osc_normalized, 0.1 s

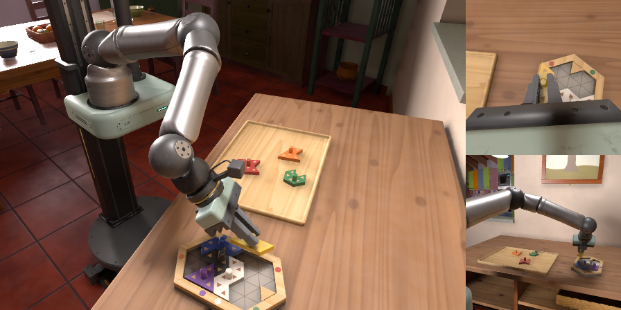R 743 -124 87, 56 34 -76, 52 -85 0, 12. Base. Camera 1028 -481 593, -56 60 -57, 73 68 0

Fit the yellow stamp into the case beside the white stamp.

[0.006, -0.014, -0.046, 0.000, 0.000, 0.000, 1.00, 0.000, 0.000, 0.000]
